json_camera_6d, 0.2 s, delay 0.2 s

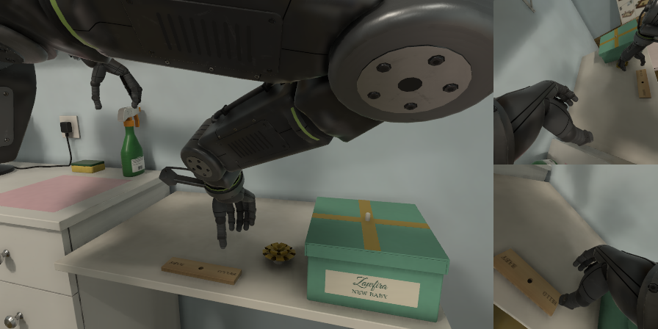R -33 128 567, 2 97 23, 25 -22 94, 56, tips 13 5 104, 18 74 105, 3 74 106, -11 74 102, -23 73 92. L -282 -132 663, 2 97 23, -92 11 -37, 59, tips 12 -3 105, 18 -75 106, 3 -75 105, -11 -76 103, -23 -77 91. Base. Camera 326, -2 -97 -22
{"right": {"position": [-0.033, 0.128, 0.567], "rotation": [-0.968, -0.033, 0.247, 0.248, -0.225, 0.942], "gripper": 0.056, "thumb": [0.013, 0.005, 0.104], "index": [0.018, 0.074, 0.105], "middle": [0.003, 0.074, 0.106], "ring": [-0.011, 0.074, 0.102], "little": [-0.023, 0.073, 0.092]}, "left": {"position": [-0.282, -0.132, 0.663], "rotation": [0.380, 0.201, -0.903, -0.925, 0.105, -0.366], "gripper": 0.059, "thumb": [0.012, -0.003, 0.105], "index": [0.018, -0.075, 0.106], "middle": [0.003, -0.075, 0.105], "ring": [-0.011, -0.076, 0.103], "little": [-0.023, -0.077, 0.091]}, "base": [0.000, 0.000, 0.000]}

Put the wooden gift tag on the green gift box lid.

{"right": {"position": [-0.071, 0.153, 0.570], "rotation": [-0.954, -0.049, 0.297, 0.300, -0.217, 0.929], "gripper": 0.056, "thumb": [0.012, 0.005, 0.104], "index": [0.018, 0.074, 0.105], "middle": [0.004, 0.074, 0.106], "ring": [-0.011, 0.074, 0.102], "little": [-0.023, 0.073, 0.092]}, "left": {"position": [-0.282, -0.132, 0.663], "rotation": [0.380, 0.201, -0.903, -0.925, 0.106, -0.366], "gripper": 0.059, "thumb": [0.012, -0.004, 0.105], "index": [0.018, -0.075, 0.106], "middle": [0.003, -0.075, 0.105], "ring": [-0.011, -0.075, 0.103], "little": [-0.023, -0.078, 0.091]}, "base": [0.000, 0.000, 0.000]}
